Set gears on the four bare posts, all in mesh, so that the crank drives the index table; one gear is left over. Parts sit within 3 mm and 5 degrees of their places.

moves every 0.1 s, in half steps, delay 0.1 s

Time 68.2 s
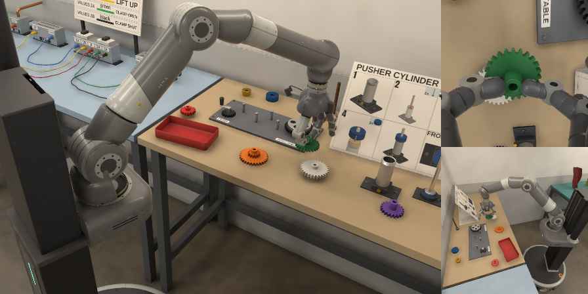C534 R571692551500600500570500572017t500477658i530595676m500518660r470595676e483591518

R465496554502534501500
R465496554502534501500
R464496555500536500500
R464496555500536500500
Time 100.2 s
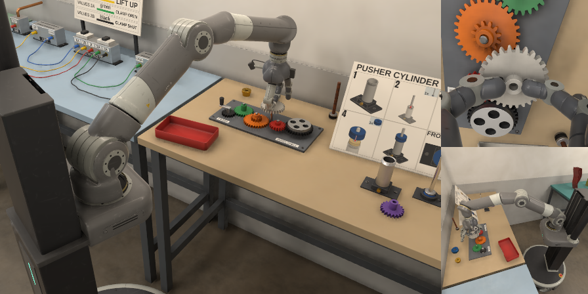C534 R551696611500600501540499592017t500478657i530599675m500518660r470594676e480610543

R500528500
R500524500
R500518500
R500514500
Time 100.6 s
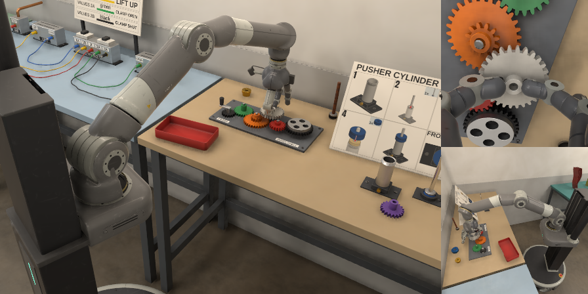C534 R551702611500600501541499591017t500478657i530599675m500518660r470594676e481612544

R500512500
R498512499
R498510499
R500506500
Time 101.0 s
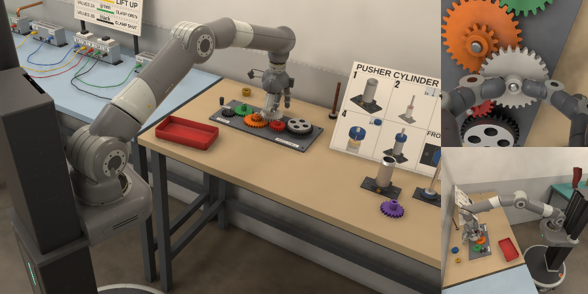C534 R551705611500600501540499591017t500478657i530599675m500518660r470594676e481612544

R500504500
hold
R500500500
hold
Rt500502499i500499500m500495498
Rt500501500m500498500
R500498500t500499500i500501500m500501500
R500494500t500498500i500501500m500502500
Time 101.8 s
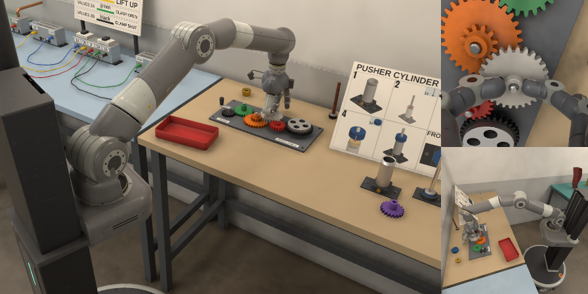C534 R551705611500600501540499591017t500477657i530598675m500518660r470594676e482613544

R500490500t500496500m500503500
R500476500t500495500m500504499
R498460499t500496500i500512492m500505500r500514493
R494438498t500498500i500519488r500520489
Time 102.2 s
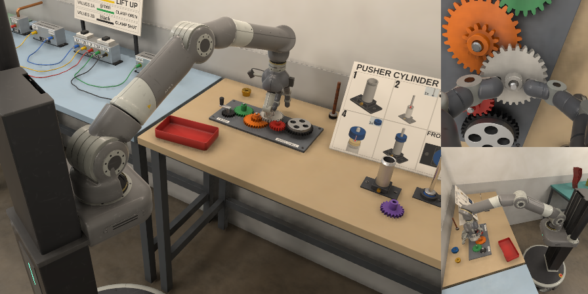C534 R551703611500600501540499591024t500474658i530599675m500521660r470594676e481612544

R486420500i500520487r500522486
R468414500497500500500i500514489r500516489
R451416497i500507494m500501500r500512491e456454493
R441422497i500505496
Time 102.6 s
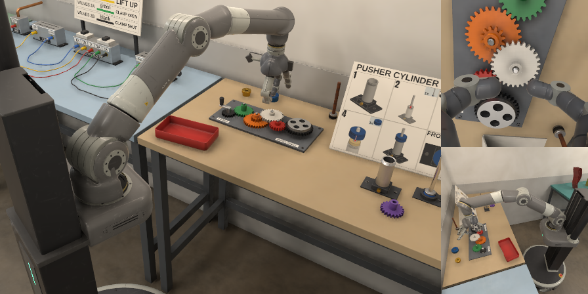C534 R547686611500600501540499591029t500472657i530619662m500525660r470617663e477605541

R438428498i500503497r500503497
R449442496i500504496r500501499
R463458496r500501499
R481480499
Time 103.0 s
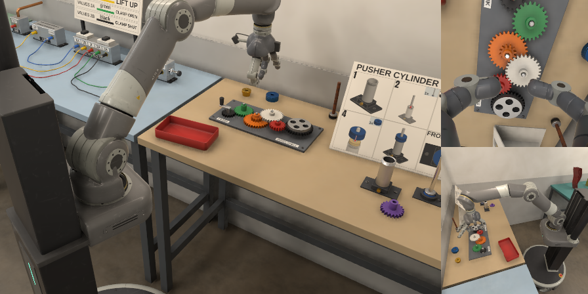C534 R534671610500600501540499591030t500472658i530622659m500526660r470624658e467594538

R496496499
hold
R500500500500500500500
hold
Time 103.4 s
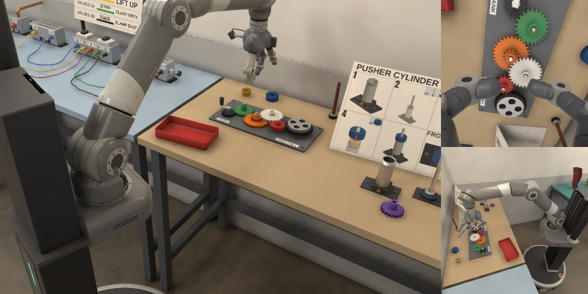C534 R532668610500600500540500591030t500472658i530624657m500526660r470625657e466592537

hold
hold
hold
hold
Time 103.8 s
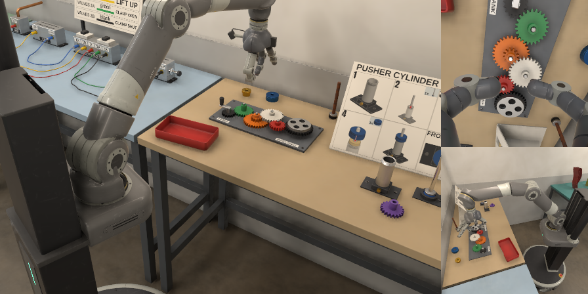C534 R532668610500600500540500591030t500472658i530624657m500526660r470625657e466592537

hold
hold
hold
hold
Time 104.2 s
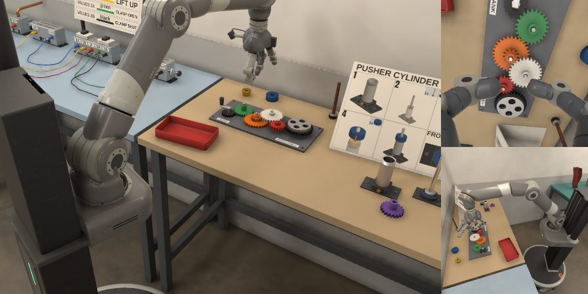C534 R532668610500600500540500591030t500472658i530624657m500526660r470625657e466592537

done
